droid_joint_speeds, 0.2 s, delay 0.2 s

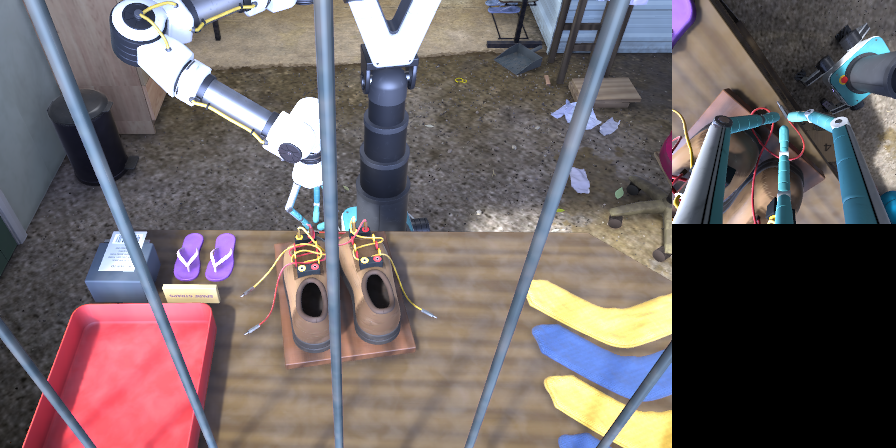R joints 96 63 -124 123 -105 65 137, 337 -239 838, -1 0 -100, -27 96 0, 15, tips 0 -14 199, 12 7 200, -12 7 199. Torso joints 402. Base. Camera 1298 -304 1835, -69 8 -72, 14 99 -2

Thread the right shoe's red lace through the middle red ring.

[-0.04, -0.02, -0.01, -0.03, -0.03, -0.03, 0.00, 0.92, 0.000, 0.000, 0.000, 0.000, 0.000, 0.000, 0.000, 0.000, 0.000, 0.000, 0.000, 0.000, 0.00]
